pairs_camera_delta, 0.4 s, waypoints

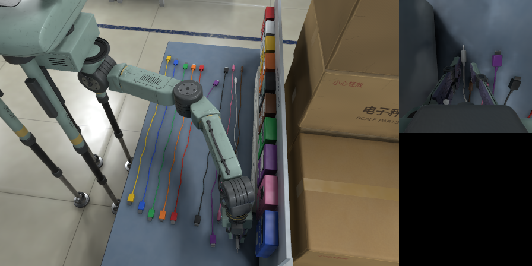R 115 316 913, 8 68 73, -99 0 11, 21. Base. Camera 975, 0 -57 -82

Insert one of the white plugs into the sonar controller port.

position x=+6 y=+9 z=+13 rotation rx=+0.0 ry=-0.2 rz=-1.1 | base forward=+0 left=+0 turn_left=+0.0
